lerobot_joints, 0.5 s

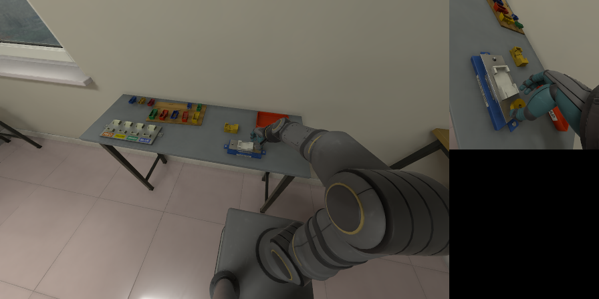R joints -40 0 -31 127 32 21 -46, 446 110 53, 0 0 -100, 88 47 0, 43, tips 12 11 104, 20 66 105, 5 66 105. Torso joints 387. Base. Camera 11 172 576, 58 11 -81, 19 -98 0
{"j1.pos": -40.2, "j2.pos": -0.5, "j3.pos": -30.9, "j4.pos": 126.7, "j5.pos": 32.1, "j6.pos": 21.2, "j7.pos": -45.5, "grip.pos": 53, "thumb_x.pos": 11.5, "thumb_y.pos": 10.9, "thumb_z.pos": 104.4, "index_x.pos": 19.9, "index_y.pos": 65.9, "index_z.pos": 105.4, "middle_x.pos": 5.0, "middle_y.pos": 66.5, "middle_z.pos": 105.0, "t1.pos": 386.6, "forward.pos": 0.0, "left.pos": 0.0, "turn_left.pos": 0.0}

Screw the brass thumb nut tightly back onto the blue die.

{"j1.pos": -39.2, "j2.pos": -2.1, "j3.pos": -31.8, "j4.pos": 128.7, "j5.pos": 33.3, "j6.pos": 21.1, "j7.pos": -48.6, "grip.pos": 52, "thumb_x.pos": 12.3, "thumb_y.pos": 12.0, "thumb_z.pos": 104.3, "index_x.pos": 20.0, "index_y.pos": 66.2, "index_z.pos": 105.3, "middle_x.pos": 4.9, "middle_y.pos": 66.8, "middle_z.pos": 104.8, "t1.pos": 386.5, "forward.pos": 0.0, "left.pos": 0.0, "turn_left.pos": 0.0}
